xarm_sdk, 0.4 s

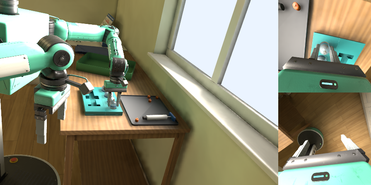R 421 -396 242, 0 0 -100, 0 -100 0, 110. L 497 168 47, 5 -9 -99, -90 -44 0, 34. Base. Camera 652 -928 633, -3 91 -41, 98 11 18
right.set_servo_cartesian([421.4, -396.3, 241.6, -179.9, 0.1, 0.0])
right.set_gripper_position(850)
left.set_servo_cartesian([497.0, 168.4, 46.9, -179.9, -6.0, -64.1])
left.set_gripper_position(262)
base.move(0.0, 0.0, 0.0)

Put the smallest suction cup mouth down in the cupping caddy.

right.set_servo_cartesian([421.3, -396.2, 241.7, -179.9, 0.1, 0.0])
left.set_servo_cartesian([497.0, 168.1, 38.0, -179.9, -6.0, -64.1])
left.set_gripper_position(241)
